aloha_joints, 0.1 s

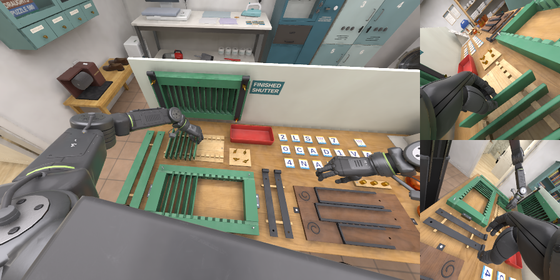R joints 102 89 -117 111 122 -64 -78, 369 -337 232, 0 0 -100, 4 100 0, 40, tips 13 13 104, 20 66 105, 5 66 105, -8 34 56, -18 33 50. L joints 64 41 -95 69 122 -44 -78, 529 182 60, 0 -2 -100, -14 99 -2, 2, tips 13 -32 105, 21 -47 106, 5 -48 105, -8 -33 53, -17 -33 48. Torso joints 830. Base. Camera 125 15 690, 56 13 -82, 22 -98 0
[1.110, 0.722, -1.658, 1.200, 2.121, -0.777, -1.358, 0.03, 0.013, -0.032, 0.105, 0.021, -0.047, 0.106, 0.005, -0.048, 0.105, -0.008, -0.033, 0.053, -0.017, -0.033, 0.048, 1.775, 1.551, -2.038, 1.939, 2.131, -1.110, -1.369, 0.50, 0.013, 0.013, 0.104, 0.020, 0.066, 0.105, 0.005, 0.066, 0.105, -0.008, 0.034, 0.056, -0.018, 0.033, 0.050, 0.830, 0.000, 0.000, 0.000]

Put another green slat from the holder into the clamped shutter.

[1.249, 0.809, -1.774, 1.465, 1.980, -0.724, -1.086, 0.00, 0.014, -0.045, 0.100, 0.018, -0.039, 0.103, 0.005, -0.041, 0.102, -0.008, -0.033, 0.051, -0.017, -0.033, 0.046, 1.775, 1.553, -2.038, 1.940, 2.131, -1.111, -1.369, 0.50, 0.013, 0.013, 0.104, 0.020, 0.066, 0.105, 0.005, 0.066, 0.106, -0.008, 0.034, 0.056, -0.017, 0.033, 0.050, 0.830, 0.000, 0.000, 0.000]
